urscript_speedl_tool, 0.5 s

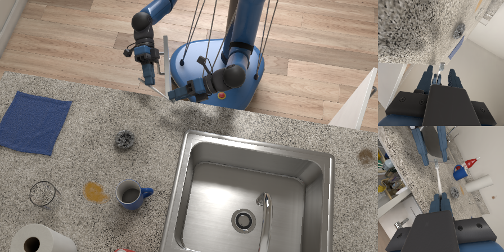R -141 1184 714, 14 34 -93, -38 -85 -36, 7. L -49 1170 649, -90 44 -8, -38 -85 -37, 40. Camera 2058, 0 91 41, 100 0 0

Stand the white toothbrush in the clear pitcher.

speedl(in_tool([0.000, 0.000, 0.000, 0.00, 0.00, 0.00]), a=5) # right
rq_move(255) # right
speedl(in_tool([-0.002, 0.000, 0.023, 0.00, 0.00, 0.00]), a=5) # left
rq_move(254) # left
